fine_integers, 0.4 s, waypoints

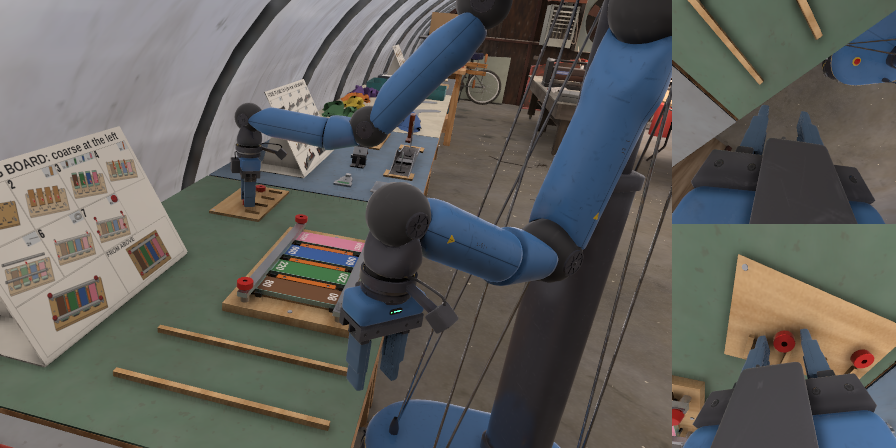R 515 -520 28, -1 0 -100, 2 -100 0, 46. L 468 314 94, 2 0 -100, -98 -22 -2, 42. Base. Camera 713 822 530, -30 -87 -38, -95 29 9
51491,-52023,2831,31410,260,-101,4620,46834,31446,9444,-24398,19569,-159,4239,0,0,0

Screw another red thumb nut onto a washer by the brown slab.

51501,-52027,2495,31409,265,1,4620,46806,31452,9457,-24397,19569,-163,4239,-3,-4,-1
